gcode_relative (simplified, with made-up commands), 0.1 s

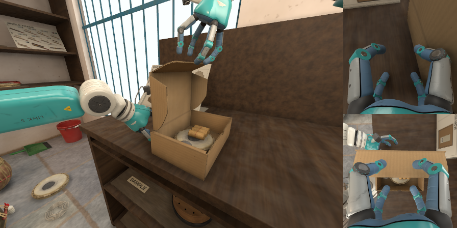R 535 -99 277, 28 33 -90, 14 -94 -31, 68, tips 0 -42 123, 40 0 123, 0 40 123, -39 0 123. L 571 15 48, 52 -59 -62, -23 -80 56, 72, tips 0 43 124, 43 0 123, 0 -43 123, -43 0 123. Base. Head -5 21. Camera 171 -7 245, 93 -7 -35, -8 -100 0

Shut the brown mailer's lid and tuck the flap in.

T1 G91 G1 X10.9 Y14.1 Z7.5 A-1.4 B1.5 C0.0 S71.9
T1 M100 (ring) -0.9 0.0 -0.3
T2 G91 G1 X0.0 Y0.0 Z0.0 A0.0 B0.0 C0.0 S72.6
